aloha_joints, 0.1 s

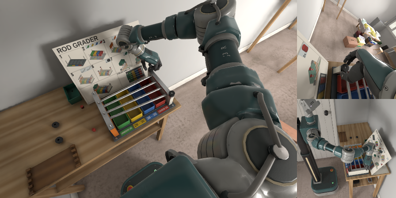R joints 94 43 -117 82 -99 100 -24, 539 -320 108, 1 1 -100, -45 -90 -1, 34, tips 15 23 124, 24 72 125, 6 72 125, -10 40 66, -21 39 60. Torso joints 703. Base. Head -32 59. Camera 112 -40 629, 44 -27 -86, -53 -85 0
[1.636, 0.745, -2.034, 1.437, -1.733, 1.743, -0.416, 0.35, 0.015, 0.023, 0.124, 0.024, 0.072, 0.125, 0.006, 0.072, 0.125, -0.010, 0.040, 0.066, -0.021, 0.039, 0.060, 0.703, 0.000, 0.000, 0.000, -0.559, 1.022]

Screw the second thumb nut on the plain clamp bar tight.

[1.713, 0.819, -2.126, 1.643, -1.926, 1.604, -0.665, 0.32, 0.015, 0.026, 0.124, 0.024, 0.068, 0.125, 0.006, 0.069, 0.125, -0.010, 0.040, 0.066, -0.021, 0.039, 0.060, 0.701, 0.000, 0.000, 0.000, -0.559, 1.022]
